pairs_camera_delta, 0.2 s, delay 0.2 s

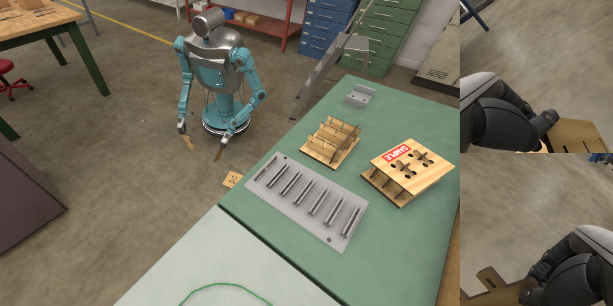R -393 -175 1940, 17 71 68, -44 67 -59, 0, tips 16 39 124, 20 54 125, 3 53 125. L -51 -54 1822, -13 61 78, 44 -67 59, 0, tips 39 -57 116, 20 -43 123, 4 -44 120. Base. Camera 1587, -2 -67 -74

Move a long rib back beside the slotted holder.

R: position x=+0 y=+0 z=+0 rotation rx=+0.0 ry=+0.1 rz=-0.1 thumb thumb_x=+6 thumb_y=+34 thumb_z=-18 index index_x=-1 index_y=-25 index_z=-14 middle middle_x=+1 middle_y=-10 middle_z=-5 | L: position x=+0 y=+0 z=+0 rotation rx=+0.0 ry=+0.0 rz=+0.0 thumb thumb_x=-17 thumb_y=-17 thumb_z=-9 index index_x=-2 index_y=+17 index_z=-10 middle middle_x=+0 middle_y=+0 middle_z=+0 | base forward=-30 left=+32 turn_left=+0.2
